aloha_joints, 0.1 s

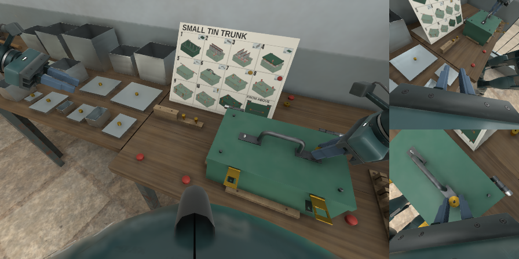R joints 82 95 -82 137 -91 66 4, 347 -301 945, 32 25 -91, 62 -79 0, 23. L joints 84 60 -82 57 141 -88 91, 538 351 998, 8 -82 -57, -100 -9 0, 24. Torso joints 359. Base. Head 0 48. Camera 108 0 1285, 67 0 -74, 0 -100 0
[1.461, 1.041, -1.438, 0.995, 2.467, -1.535, 1.596, 0.21, 1.426, 1.655, -1.427, 2.389, -1.595, 1.145, 0.078, 0.21, 0.359, 0.000, 0.000, 0.000, 0.000, 0.839]

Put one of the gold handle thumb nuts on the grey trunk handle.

[1.461, 1.041, -1.438, 0.994, 2.467, -1.535, 1.596, 0.21, 1.422, 1.653, -1.430, 2.388, -1.600, 1.141, 0.079, 0.00, 0.359, 0.000, 0.000, 0.000, 0.001, 0.839]
